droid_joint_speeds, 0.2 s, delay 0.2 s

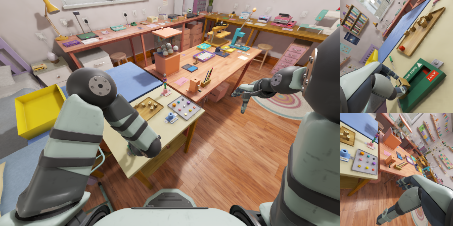R joints 159 -16 -42 118 -44 -12 -3, 478 -295 269, 0 0 -100, 100 0 0, 81, tips 13 -10 103, 18 89 104, 3 90 105, -11 90 102. L joints 123 -5 42 134 76 13 83, 397 179 54, 9 10 -99, -72 -69 -13, 10, tips 13 -23 104, 13 -54 105, 6 -38 53, -9 -36 47. Torso joints 688. Camera 131 -1 616, 64 0 -77, 0 -100 0

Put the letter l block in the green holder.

[0.00, 0.00, 0.00, -0.01, 0.00, -0.01, 0.01, 0.00, 0.000, 0.000, 0.000, 0.000, 0.000, 0.000, 0.000, 0.000, 0.000, 0.000, 0.000, 0.000, 0.00, -0.13, -0.08, 0.01, -0.11, 0.01, 0.09, 1.00, 0.000, 0.000, 0.000, 0.000, 0.000, 0.000, 0.000, 0.000, 0.000, 0.000, 0.000, 0.000, -0.002]
